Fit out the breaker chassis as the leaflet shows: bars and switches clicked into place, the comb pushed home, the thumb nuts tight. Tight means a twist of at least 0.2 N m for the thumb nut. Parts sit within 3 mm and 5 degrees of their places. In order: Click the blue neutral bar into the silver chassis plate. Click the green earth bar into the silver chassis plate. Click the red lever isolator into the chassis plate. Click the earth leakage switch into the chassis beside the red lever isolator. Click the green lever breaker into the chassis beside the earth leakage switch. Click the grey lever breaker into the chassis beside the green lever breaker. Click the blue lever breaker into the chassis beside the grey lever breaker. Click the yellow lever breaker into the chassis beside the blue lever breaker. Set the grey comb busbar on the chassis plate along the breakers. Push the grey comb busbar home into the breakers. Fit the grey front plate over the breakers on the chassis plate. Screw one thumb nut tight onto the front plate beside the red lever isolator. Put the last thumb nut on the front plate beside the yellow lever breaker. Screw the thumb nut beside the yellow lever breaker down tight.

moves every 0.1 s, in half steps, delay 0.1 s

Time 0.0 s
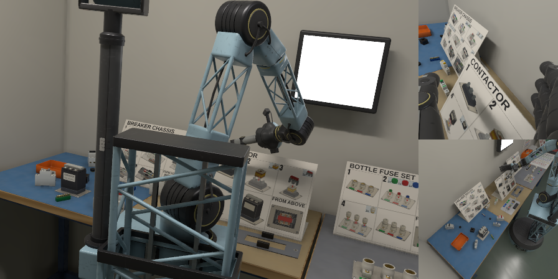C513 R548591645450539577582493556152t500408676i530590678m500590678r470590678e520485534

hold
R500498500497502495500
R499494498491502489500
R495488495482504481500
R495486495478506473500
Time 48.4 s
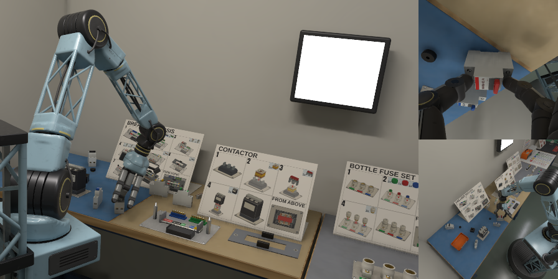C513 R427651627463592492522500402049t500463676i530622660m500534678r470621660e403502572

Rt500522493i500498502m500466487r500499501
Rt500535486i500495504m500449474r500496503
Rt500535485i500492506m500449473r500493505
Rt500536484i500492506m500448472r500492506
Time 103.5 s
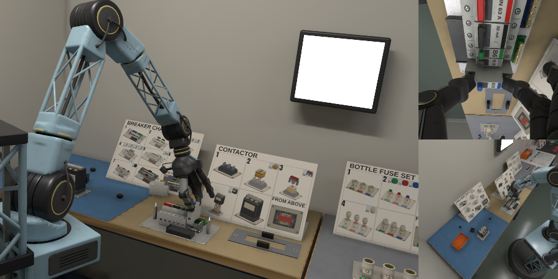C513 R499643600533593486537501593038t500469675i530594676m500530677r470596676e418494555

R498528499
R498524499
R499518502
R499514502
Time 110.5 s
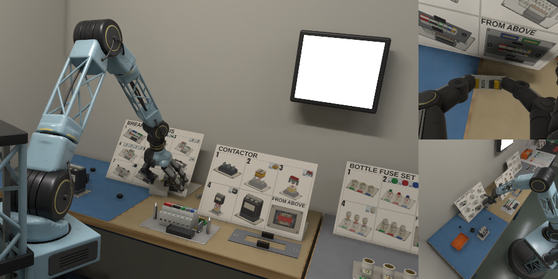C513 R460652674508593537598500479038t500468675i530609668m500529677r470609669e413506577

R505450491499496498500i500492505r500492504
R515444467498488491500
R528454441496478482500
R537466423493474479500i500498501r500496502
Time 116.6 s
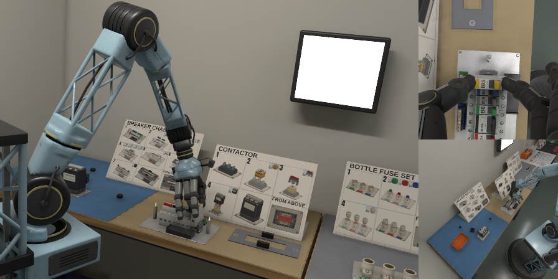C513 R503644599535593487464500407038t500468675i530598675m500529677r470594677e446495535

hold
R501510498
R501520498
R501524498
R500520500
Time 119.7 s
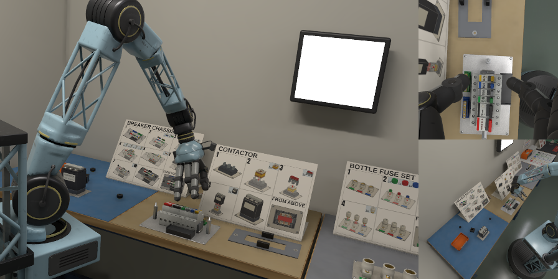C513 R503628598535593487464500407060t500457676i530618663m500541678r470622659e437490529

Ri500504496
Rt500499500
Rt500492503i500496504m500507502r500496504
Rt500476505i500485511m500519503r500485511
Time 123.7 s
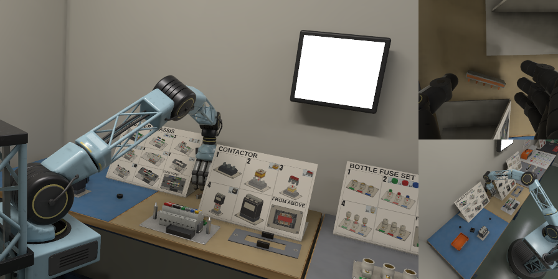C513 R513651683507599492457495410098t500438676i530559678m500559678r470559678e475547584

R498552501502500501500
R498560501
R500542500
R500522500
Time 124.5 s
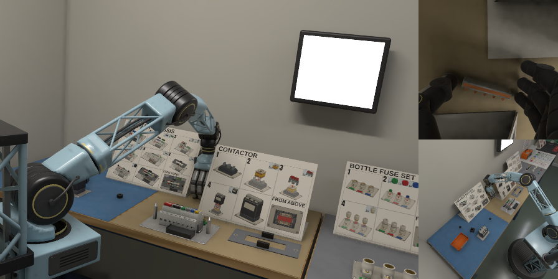C513 R513662683506600492457496410098t500438676i530559678m500559678r470559678e476551585

R500504500t500502500i500499500m500499500r500499500
R499506502499500498500t500506500i500495500m500495500r500495500
R499506502t500509500i500492500m500492500r500492500
R499504502t500511500i500489500m500489500r500489500
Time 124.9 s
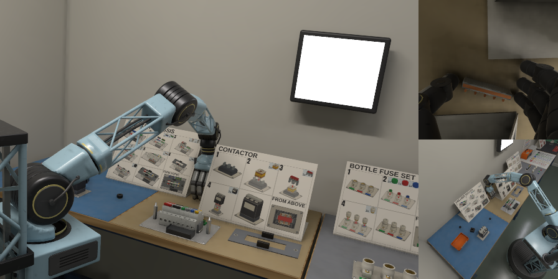C513 R513663683507599492457496410093t500441676i530557678m500557678r470557678e476552586

Rt500509500i500489500m500488500r500488500
Rt500507500i500490500m500495500r500495500
Rt500498500i500495500m500495500r500501500
Rt500506500r500496500
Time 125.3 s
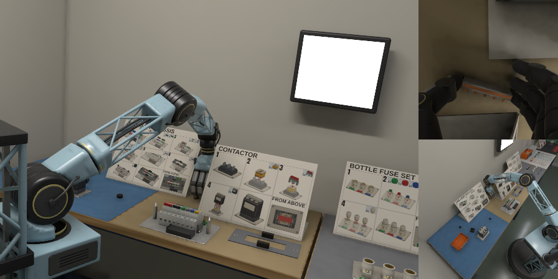C513 R513663683508599492457496410076t500447676i530545678m500546678r470550678e476552586

Rt500521497i500492498m500490498r500488498
Rt500535492i500484497m500483497r500480497
Rt500538491i500483497m500482497r500477497
Rt500536490i500484497m500484497r500467495
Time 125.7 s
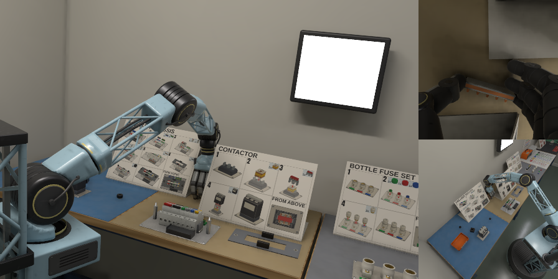C513 R513663683507599492457496410056t500455675i530535676m500534676r470555678e476552586

Rt500527494i500491499m500491499r500467497
Rt500518496i500498500m500498500r500467497
R501496498t500512498i500504502m500504502r500470498
R499474498t500506500i500508502m500508502r500473499
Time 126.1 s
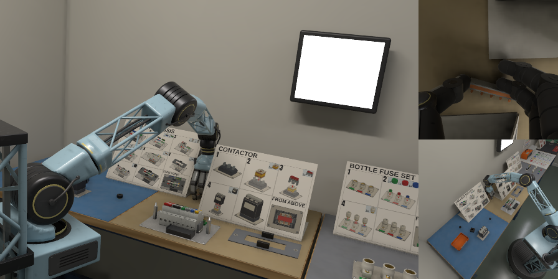C513 R513663683507599492457496410040t500460674i530524675m500523675r470560678e476552586

R498444499t500502500i500510502m500510502r500477499
R492412500t500501500i500509501m500509501r500479499
R486398498500502500500t500502500m500506501r500482499e487456480
R480390497500506500500t500503500i500504501m500504501r500484499
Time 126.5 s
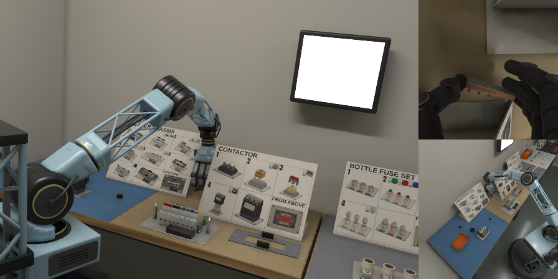C513 R512651683508599492457496410057t500453676i530534677m500534677r470555679e474547584

R475392491502508501500t500506500i500501501m500501501r500483499
R463404475505512497500t500511499i500498500m500498500r500480498e489434449
R453420458510516494500t500518497i500494499m500494499r500478498e489418427
R449454443515518492500t500522496i500493498m500493498r500476497
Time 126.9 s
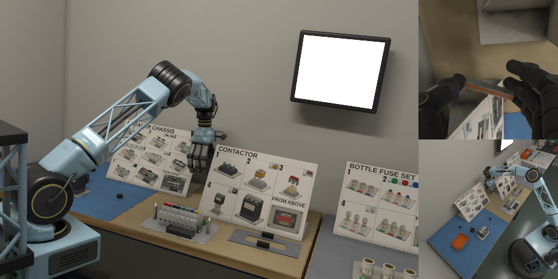C513 R507632681508599493452498412061t500451676i530536678m500535678r470553679e471535577

R447488434519520493500t500520496i500495499m500495499r500477497
R448514424519524493500t500515498i500499500m500499500r500480498
R454522411518528495500t500510499i500503501m500503501r500482499
R456522401518530496500t500508499i500505501m500505501r500483499
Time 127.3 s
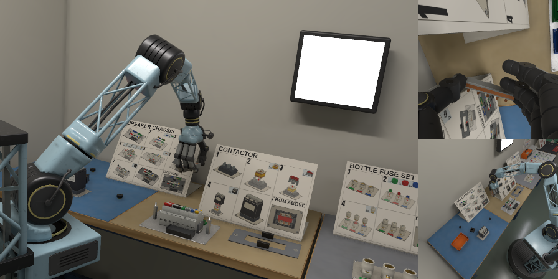C513 R496628668515599504440512421053t500453676i530530676m500529676r470554679e464516560

R464520395515532500500t500506500i500505501m500505501r500484499
R474516391512534503500t500505500i500504501m500504501r500485499e445442435
R478514390509534506500m500502500e446450440
R480512391506534508500t500509499i500499500m500499500r500481498e449458443
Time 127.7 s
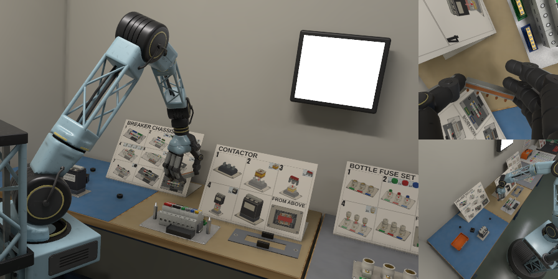C513 R488632645518598512422521441060t500452676i530535678m500535678r470553679e452501545

R484510390504536509500t500514498i500497499m500497499r500479498
R488510391502536509500t500516498i500496499m500496499r500478498
R491508390500536508500r500479498
R491508390499536510500t500514498i500499500m500499500r500482499
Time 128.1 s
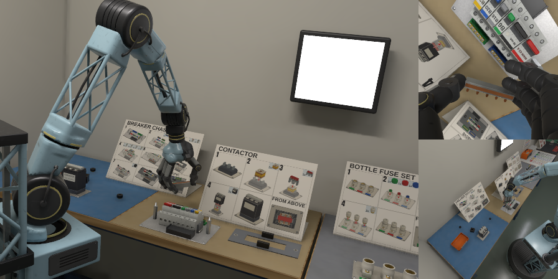C513 R485634625516598511410519460058t500452676i530534677m500533677r470553679e442493533

R493510390499536510500t500511498i500501500m500501500r500483498
R496512391497536510500t500509499m500502501r500483499
R500516394495536511500t500508499i500503500m500503500r500484498
R508522401492536514500t500507500r500484499
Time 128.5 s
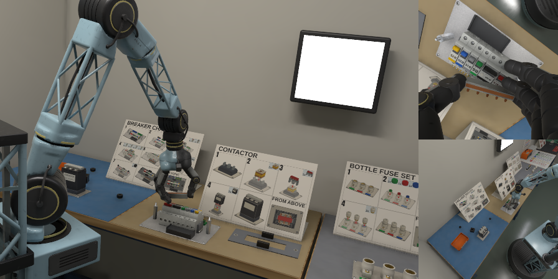C513 R483637602512599508402514485057t500452676i530533677m500532677r470554679e433488524

R522532413487532517500t500507499m500502500
R533540439483524518500t500510499i500500501m500500501r500481498
R542548468481514518500t500515498i500497500m500497500r500479498
R538546492484508514500t500518497i500495499m500495499r500477497
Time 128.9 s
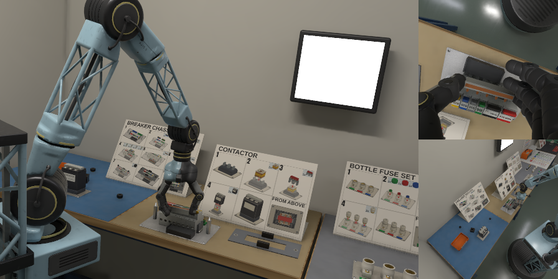C513 R486643584502600499400503507060t500451676i530535677m500535677r470553679e437489521

R527538499489504509500t500517497i500496499m500496499r500478497
R513524499t500514498i500499500m500499500r500481498
R504510499498500501500t500511499i500502501m500502501r500483499
Rt500508499i500504501m500504501r500484499
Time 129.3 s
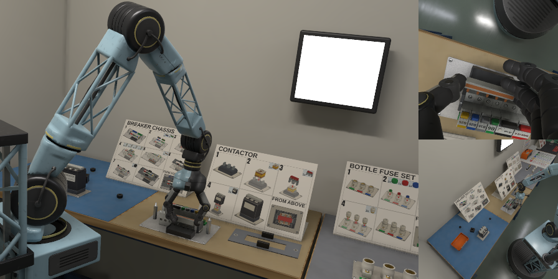C513 R492651583494599491401495511055t500453676i530532677m500531677r470553678e451495526

R500500500t500506499r500485499
Ri500504500m500504500
R496506501i500502500m500502500
R490516506499498498500t500510499i500500499m500499500r500481498
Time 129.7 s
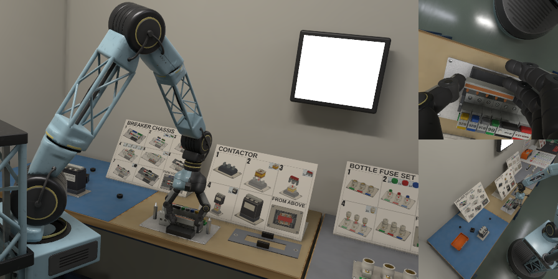C513 R492651583494599490401495511060t500451676i530536678m500535678r470553679e451496527

R488524505t500515498i500496499m500496499r500479498
R493526504t500520497i500494499m500494499r500477497
R499524502t500519497
R500518500t500517498i500498500m500498500r500480498
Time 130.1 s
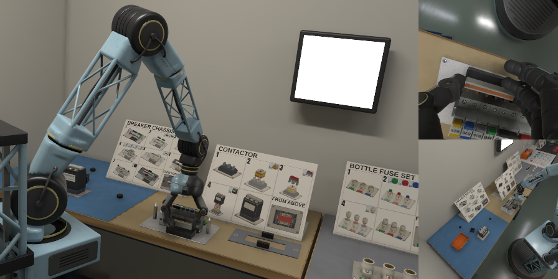C513 R491656583495599490401496510056t500452676i530532677m500531677r470553678e453497529

R501510502t500513498i500501500m500501500r500482498
R502504507t500509499i500504501m500503501r500483499
R504502509t500507500i500505501m500505501r500484499
R504502509t500506500r500485499
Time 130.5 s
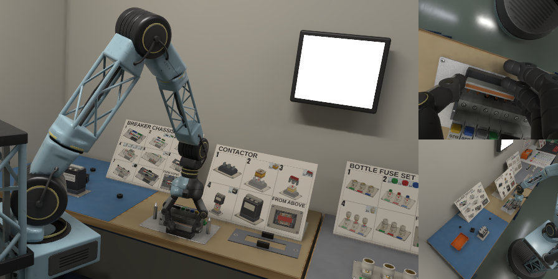C513 R491658584495599490401496510056t500453676i530533677m500532677r470554678e455498530

R504500507t500505499i500503500m500504500
Rt500508499i500501500m500501500r500483499
Rt500512498i500498499m500498499r500480498
Rt500517498i500495499m500495499r500477498
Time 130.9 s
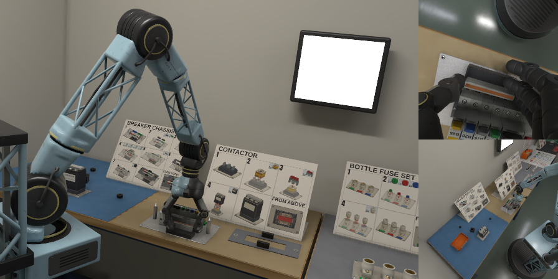C513 R491658586495599490401496510061t500451676i530536678m500535678r470553678e456499531

R500500500t500518497m500495499
Rt500508499i500499500m500499500r500488499
Rt500499500i500503501m500503501r500499500
Rt500498500i500504501m500504501r500500499
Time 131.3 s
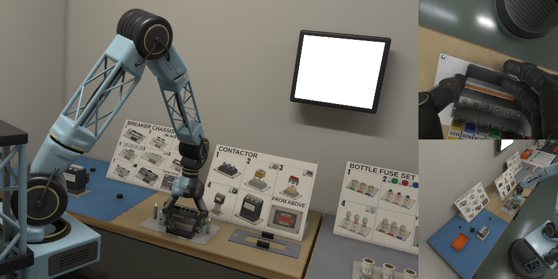C513 R491658586495599490401496510055t500453676i530532677m500531677r470554679e456499531

Rt500498500i500504500m500504500r500501500
Rt500499500i500503500m500503500
Rt500498500i500503500m500503500
Rt500494500i500506500m500506500r500504500
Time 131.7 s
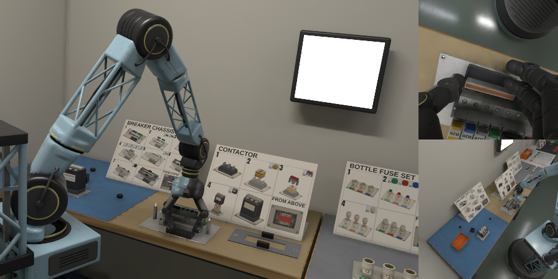C513 R491658586495599490401496510062t500450676i530536677m500536677r470556678e456499531

Rt500491500i500513501m500513501r500508500
Rt500489500i500519501m500519501r500511500
Rt500492500i500516501m500517501r500508500
Rt500496500i500510500m500511500r500503500
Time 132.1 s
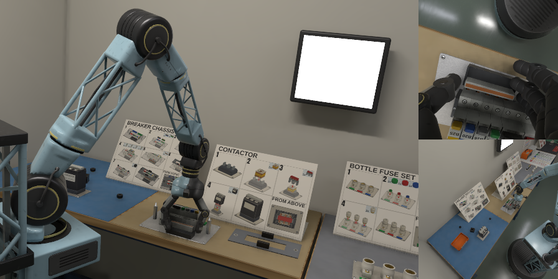C513 R491658586495599490401496510085t500442676i530551678m500550679r470564679e456499531

Rt500499500r500499500
R498498493m500507500
R493494481m500503500r500497500
R493492473i500501500
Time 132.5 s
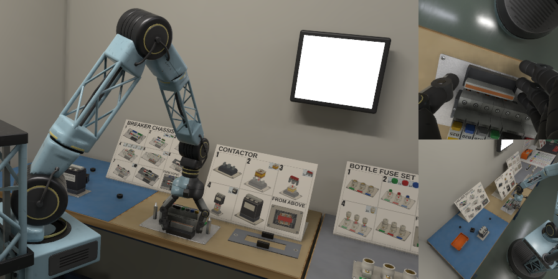C513 R491658585495599490401496510095t500440676i530557678m500558679r470565678e456499531

R499492473r500497500
R517496476r500497500
R537500477r500496500
R546504482
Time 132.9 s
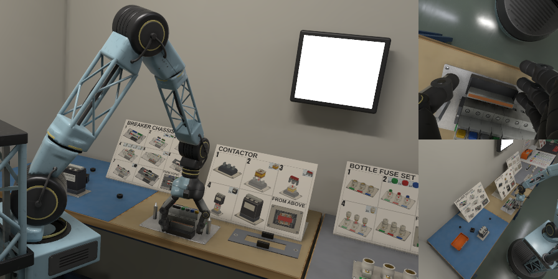C513 R493656579495599490401496510095t500440676i530558678m500558679r470562678e454497528

R544508491r500497500
R531508500
R518502511
R508500515
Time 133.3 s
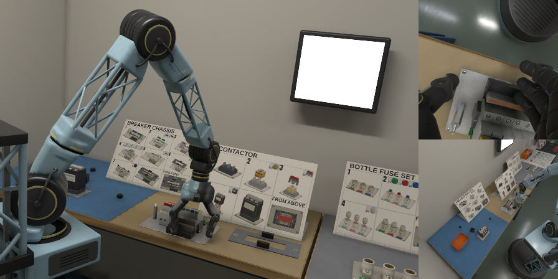C513 R501658578495599490401496510096t500440676i530558678m500558679r470559678e458499527

R505500514
R504500509
Rr500499500
Rr500498500
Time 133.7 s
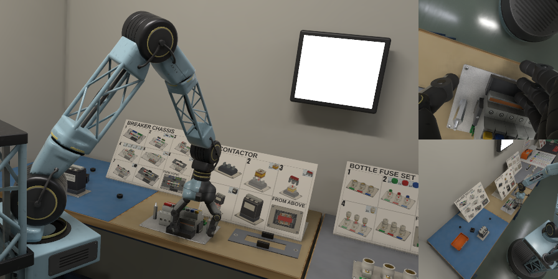C513 R501658580495599489400496509096t500440676i530558678m500558679r470560678e460500528

hold
Rr500497500
R499498502t500496500i500505500m500504500r500502500
R497498495t500492500i500508500m500508500r500507500
R496490493t500489500i500511500m500511500r500512500
R496480491t500490500i500509500m500509500r500513499
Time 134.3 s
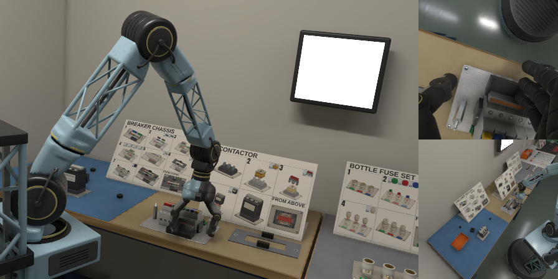C513 R501658580495599490400496509101t500437676i530561678m500561679r470561678e459500528

R497458495m500506499r500507499
R501432502r500501500
R504418507r500499500
R504424509
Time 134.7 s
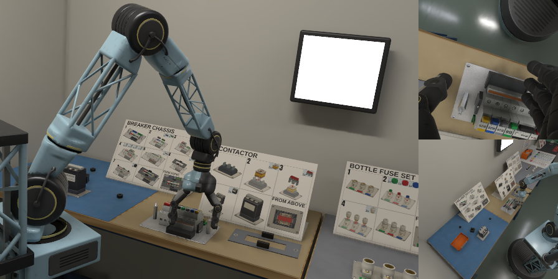C513 R501647579496599490401497510119t500428676i530570679m500571678r470572678e454496525

R502442507499500502500
R503458505
R501474502
hold
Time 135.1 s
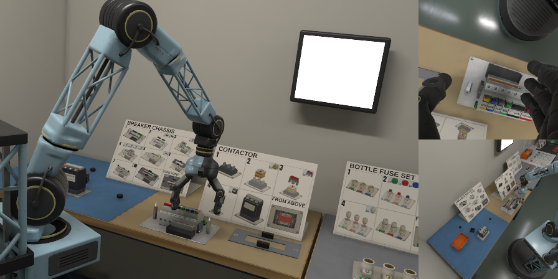C513 R502636580495599490401496510120t500427676i530570679m500571678r470571678e447492521

hold
hold
hold
Rt500499500i500504499m500501501r500503500
Rt500494501i500517498m500506501r500511499
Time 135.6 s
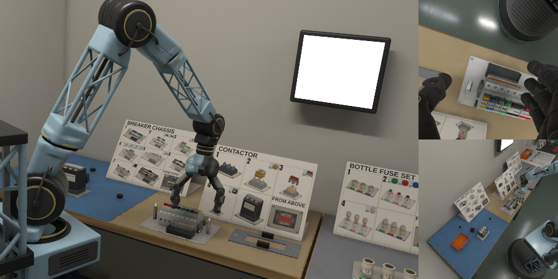C513 R502635580495599490401496510120t500427676i530570678m500571678r470571678e446492521

Rt500490502i500534492m500513501r500530493
Rt500486501i500544484m500516500r500545483
Rt500486499i500533485m500513499r500540482
Rt500490498i500520488r500527484
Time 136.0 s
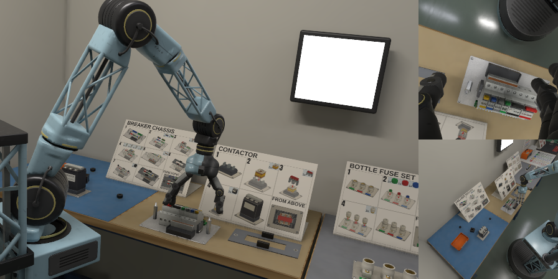C513 R502635580495599490401496510147t500416678i530608669m500586679r470606669e446492521

Rt500493499i500511492
Ri500507494m500501500
hold
R504500501503502497500t500505500m500496500
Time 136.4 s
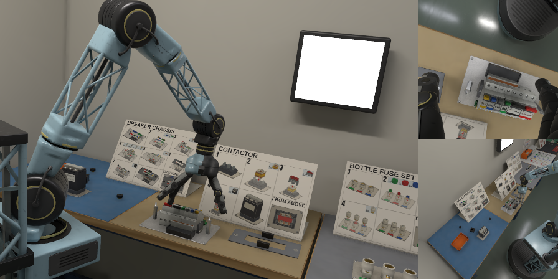C513 R502635580495599490401496510152t500407676i530623659m500590678r470624657e446492521

R515498500506504491500t500509500m500492500
R527498501511508484500t500511499m500489500
R535498501516512479500t500509499m500489500
R541498503518514478500t500509499m500489500
